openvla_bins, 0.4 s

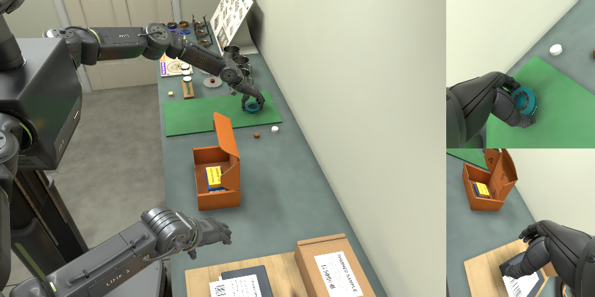R -39 220 795, 1 72 69, 73 -48 49, 62, tips 12 2 105, 18 76 105, 3 76 105, -11 77 102, -23 78 91. L 119 -166 1427, 1 73 69, -99 11 -9, 51, tips 12 -7 105, 18 -71 105, 3 -70 105, -11 -65 102, -23 -67 91. Base. Camera 889, -2 -72 -69

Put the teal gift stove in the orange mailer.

128 128 128 128 128 128 196 128 128 128 128 128 128 128 128 128 128 128 128 128 128 128 127 105 107 128 128 128 114 128 128 128 128 128 128 128 128 128 128 128 128 128 128 128 128 128 128
